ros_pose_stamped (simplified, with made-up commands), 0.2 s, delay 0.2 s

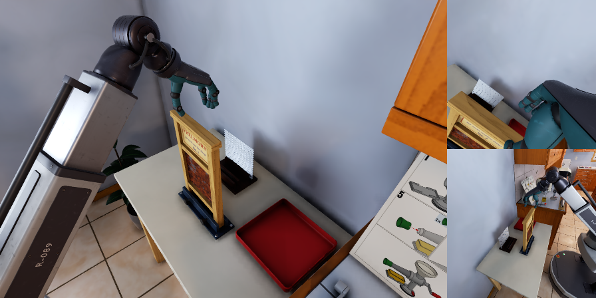R 632 6 442, 0 1 -100, 97 -23 -1, 59, tips 15 11 122, 21 85 123, 4 85 123, -12 85 119, -28 86 105. Base. Camera 232 -442 798, 57 51 -64, 64 -77 -4
pose: {position: {x: 0.6318, y: 0.0062, z: 0.4423}, orientation: {x: -0.785, y: -0.619, z: 0.000, w: 0.003}}
gripper: {position: 0.0594}
thumb: {thumb_x: 0.0149, thumb_y: 0.0106, thumb_z: 0.1223}
index: {index_x: 0.0207, index_y: 0.0849, index_z: 0.1233}
middle: {middle_x: 0.0040, middle_y: 0.0850, middle_z: 0.1228}
ring: {ring_x: -0.0124, ring_y: 0.0853, ring_z: 0.1193}
little: {little_x: -0.0280, little_y: 0.0861, little_z: 0.1049}
base: {forward: 0.0000, left: 0.0000, turn_left: 0.000}

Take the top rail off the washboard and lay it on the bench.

pose: {position: {x: 0.6321, y: 0.0097, z: 0.4422}, orientation: {x: -0.785, y: -0.619, z: 0.001, w: 0.002}}
gripper: {position: 0.0595}
thumb: {thumb_x: 0.0147, thumb_y: 0.0103, thumb_z: 0.1223}
index: {index_x: 0.0206, index_y: 0.0849, index_z: 0.1233}
middle: {middle_x: 0.0040, middle_y: 0.0852, middle_z: 0.1232}
ring: {ring_x: -0.0124, ring_y: 0.0852, ring_z: 0.1195}
little: {little_x: -0.0280, little_y: 0.0862, little_z: 0.1049}
base: {forward: 0.0006, left: -0.0026, turn_left: 0.006}
